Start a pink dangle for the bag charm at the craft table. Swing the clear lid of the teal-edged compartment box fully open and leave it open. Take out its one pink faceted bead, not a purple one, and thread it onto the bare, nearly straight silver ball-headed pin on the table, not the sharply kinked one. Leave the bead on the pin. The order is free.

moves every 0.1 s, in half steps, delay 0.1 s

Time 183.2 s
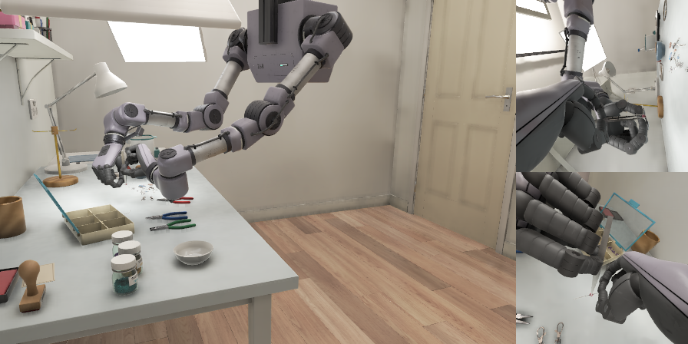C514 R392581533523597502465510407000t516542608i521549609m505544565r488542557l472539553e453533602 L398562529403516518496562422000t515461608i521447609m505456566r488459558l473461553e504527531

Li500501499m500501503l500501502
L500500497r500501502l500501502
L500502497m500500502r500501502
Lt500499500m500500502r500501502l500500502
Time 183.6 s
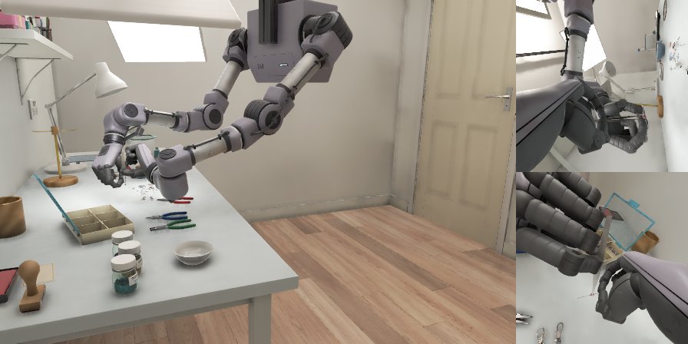C514 R392581533523597502465510407000t516542608i521549609m505544565r488542557l472539553e453533602 L398562528403516518496562422000t516462608i521447609m505457569r489459561l473462555e503526530

Lr500500502
hold
Li500501500m500500501r500500501
hold
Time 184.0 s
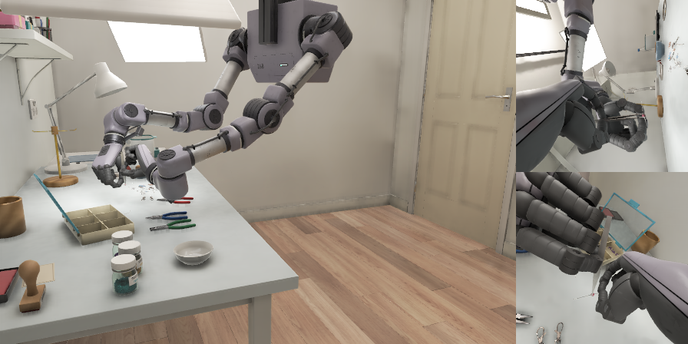C514 R392581533523597502465510407000t516542608i521549609m505544565r488542557l472539553e453533602 L398562528403516518496562422000t515462609i521447609m505457570r489459563l473462557e503526530

Lm500500501r500500501
hold
hold
Ll500501501
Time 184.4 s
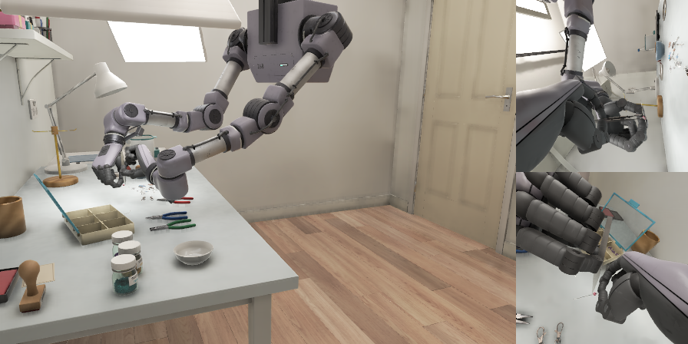C514 R392581533523597502465510407000t516542608i521549609m505544565r488542557l472539553e453533602 L398562528403516518496562422000t515462609i521447610m505457572r489460564l473462557e503526530

hold
hold
hold
hold
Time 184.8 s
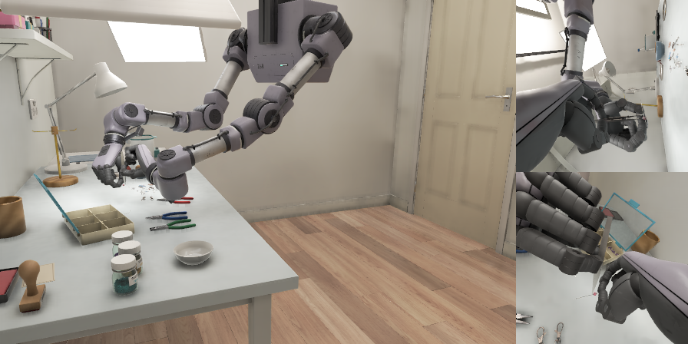C514 R392581533523597502465510407000t516542608i521549609m505544565r488542557l472539553e453533602 L398562528403516518496562422000t515462609i521447610m505457572r489460564l473463558e503526530

hold
hold
hold
L500496500
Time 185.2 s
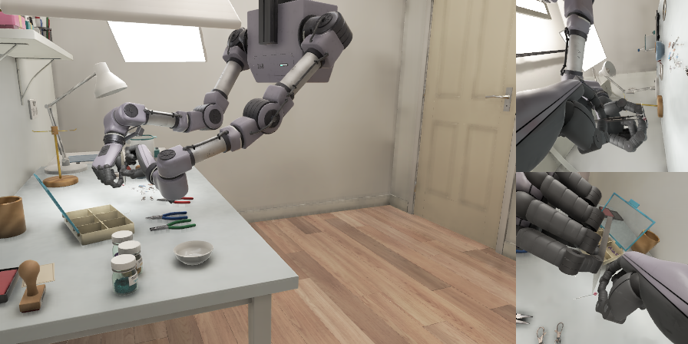C514 R392581533523597502465510407000t516542608i521549609m505544565r488542557l472539553e453533602 L398562528403516518496562422000t515462609i521447610m505457572r489460564l473463558e503526530

L501494498
L502486494
L505476491
L508470491501500498500
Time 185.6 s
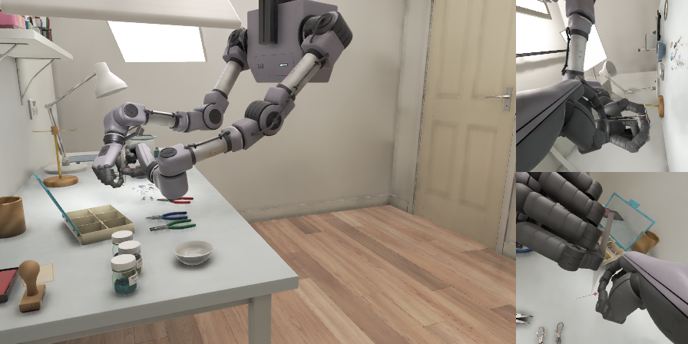C514 R392581533523597502465510407000t516542608i521549609m505544565r488542557l472539553e453533602 L398559527403516518496562422000t515462609i521447610m505457572r489460564l473463558e506529532

L509468492504502493500
L511478496506504484500
L511490499508504475500
L513500503511506469500
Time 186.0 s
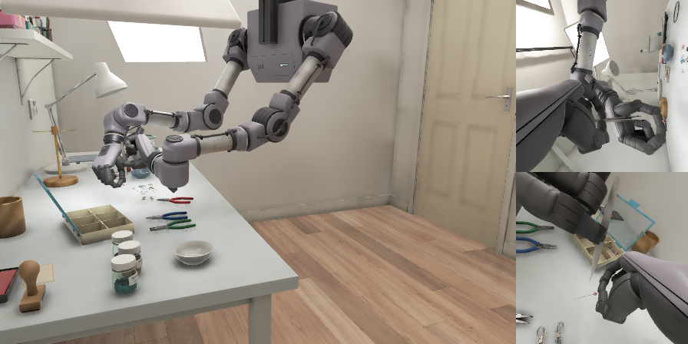C514 R392581533523597502465510407000t516542608i521549609m505544565r488542557l472539553e453533602 L401555526406527521501565424000t515462609i521447610m505457572r489460564l473463558e510534536

L512502505512506468500
R500500500500502500500 L512504505512506468500
R500500503 L515504505512506468500
R501500508500504500500 L516504503513504466500
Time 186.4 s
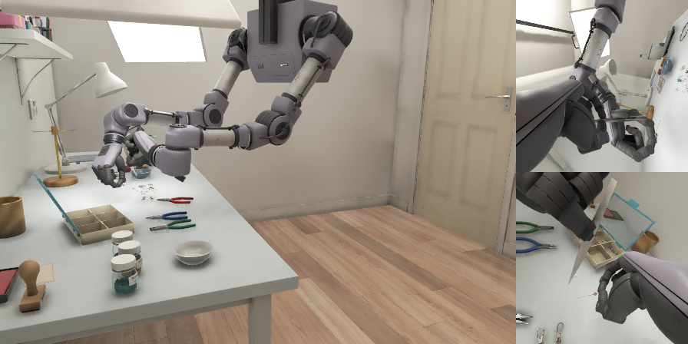C514 R392581533523597502465510407000t516542608i521549609m505544565r488542557l472539553e453533602 L403556527414544527513569429000t515462609i521447610m505457572r489460564l473463558e511535539

R501498514500508500500 L514504502513500466500
R503498521501512498500 L514504502510500467500
R505498528501514498500 L516506500510500467500
R504496535500518500500 L518506497510498467500
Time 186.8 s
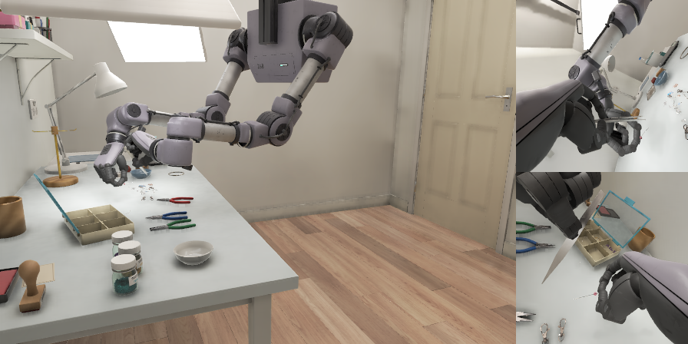C514 R393580537524597500457511410000t516542608i521549609m505544565r488542557l472539553e456536605 L408558527430563533532569436000t515462609i521447610m505457572r489460564l473463558e511536541

R506496542500522500500 L518506497510498467500
R506498545501524498500 L518504497512496468500
R505498546501526498500 L517504493510494467500
R506496548501526498500 L518506494510494467500
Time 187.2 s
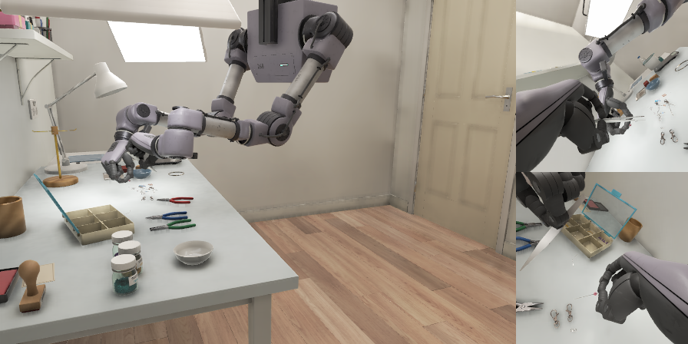C514 R394580545524597497444511418000t516542608i521549609m505544565r488542557l472539553e462542612 L412560527445575537549565442000t515462609i521447610m505457572r489460564l473463558e511536542

R508496552503526500500 L517506496510492467500
R507496553503528500500 L518506494510492467500
R507498553501528498500 L518506492509490468500
R508498555501528498500 L516506490508488470500
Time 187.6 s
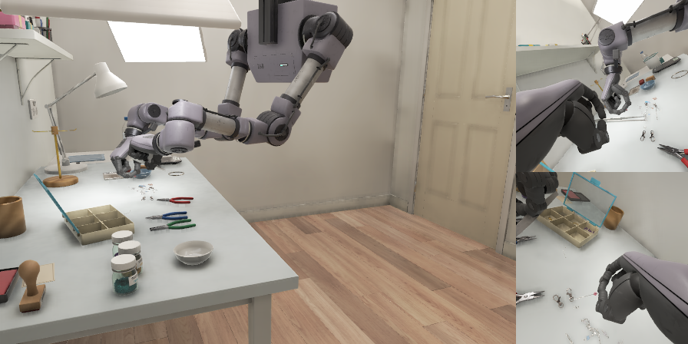C514 R396579558523597492426512434000t516542608i521549609m505544565r488542557l472539553e469546619 L417561525465584541570553451000t515462609i521447610m505457572r489460564l473463558e510536543

R508498558501530498500 L518508492509486468500
R508498558503530500500 L519508490509486468500
R508498558503530500500 L518508489509486468500
R508498555501530498500 L516508487508486470500
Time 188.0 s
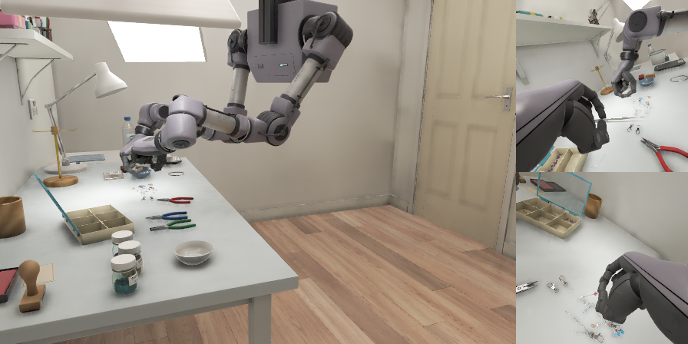C514 R398578569521597488414513450000t516542608i521549609m505544565r488542557l472539553e476549628 L421563523479588543584539461000t515462609i521447610m505457572r489460564l473463558e510536544

R507500556501530498500 L516508487506484471500
R507500556503530500500 L516506487506482471500
R508500555503530500500 L518508489506482471500
R508500555501530498500 L516508487505480473500
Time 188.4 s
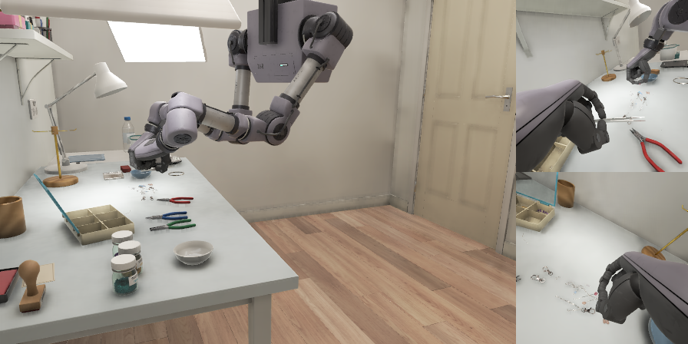C514 R399578583518597484404514474000t516542608i521549609m505544565r488542557l472539553e482551635 L426565521495588547595518476000t515462609i521447610m505457572r489460564l473463558e509536544

R508502558501530498500 L516508485504480471500
R508502558503530500500 L515508486505478473500
R508502558503530500500 L514508483505476473500
R507502556501530498500 L516508485504476474500
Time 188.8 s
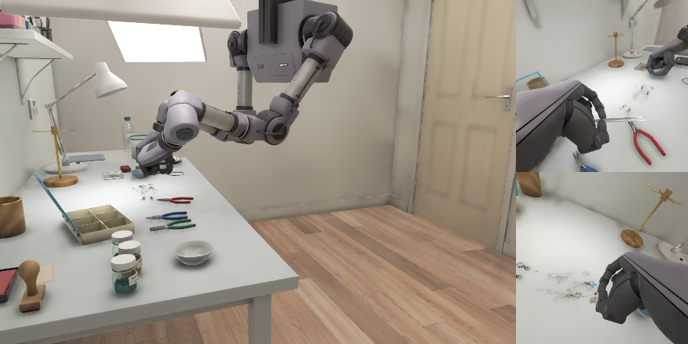C514 R401578595515597481401515497000t516542608i521549609m505544565r488542557l472539553e486552644 L430567517505586551600498493000t515462609i521447610m505457572r489460564l473463558e509536544

R508504558501532498500 L514508483504476474500
R508504558503530500500 L513508485502476476500
R508504555502528501500 L514508483502476476500
R508504552500528500500 L513508482501474477500
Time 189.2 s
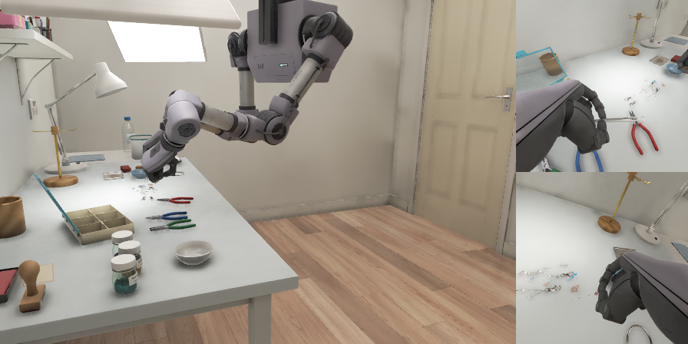C514 R403579606511597479403515517000t516542608i521549609m505544565r488542557l472539553e489551654 L433568514510584554598482509000t515462609i521447610m505457572r489460564l473463558e509535545

R508504552501528498500 L511508481500472479500
R506504548501528498500 L511508481500472479500
R508504546501526498500 L513510482500472479500
R506504545503524500500 L513508479499472480500
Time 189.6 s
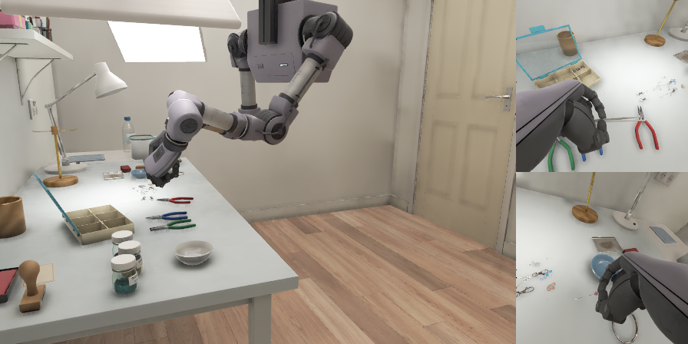C514 R405580619507597477410516540000t516542608i521549608m505544565r488542557l472539553e491549663 L436570510512581558588464532000t515462609i521447610m505457572r489460564l473463558e508535545

R505504544503522500500 L513508479499472480500
R506504539501520498500 L511508478497470482500
R505502534501518498500 L511508478497468485500
R505502525500514500500 L513508479497470485500
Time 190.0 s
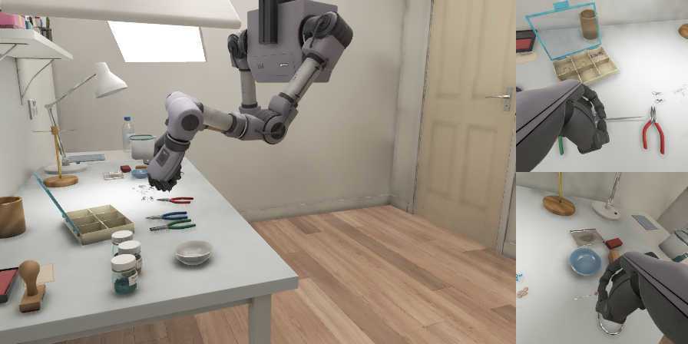C514 R406580626504597477416516552000t516542608i521549609m505544565r488542557l472539553e491547671 L438572506510580559575455549000t515462609i521447610m505457572r489460564l473463558e508535545

R503502518502510501500 L512508476496470483500
R501502511503506500500 L511508478495468485500
R500500506501504498500 L510506477495468488500
R500500503 L511508475495468488500
